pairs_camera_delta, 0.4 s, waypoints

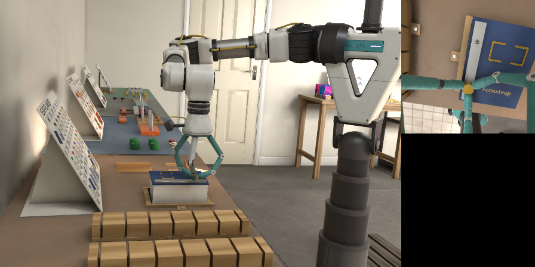R -17 144 1175, -5 98 19, 15 -18 97, 16, tips 0 -14 167, 12 8 167, -12 7 167. Base. Camera 1222, 6 -98 -19

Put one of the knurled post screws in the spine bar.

position x=-1 y=+1 z=+0 rotation rx=-1.3 ry=+25.6 rz=+5.3 grip=-15 thumb thumb_x=+0 thumb_y=+3 thumb_z=-1 index index_x=-4 index_y=-3 index_z=-2 middle middle_x=+4 middle_y=-4 middle_z=-2 | base forward=+0 left=+0 turn_left=+0.0
